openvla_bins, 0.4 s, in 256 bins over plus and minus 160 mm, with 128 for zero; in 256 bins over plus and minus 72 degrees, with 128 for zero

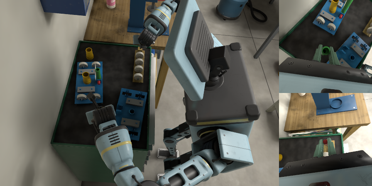R 8 -302 1284, -13 -14 98, 99 -5 13, 14. L -186 84 988, -28 -1 96, 92 -29 27, 22. Base. Camera 1023, 7 -54 -84

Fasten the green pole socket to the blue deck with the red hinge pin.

116 161 96 100 128 130 1 179 88 143 128 120 116 0 128 128 128
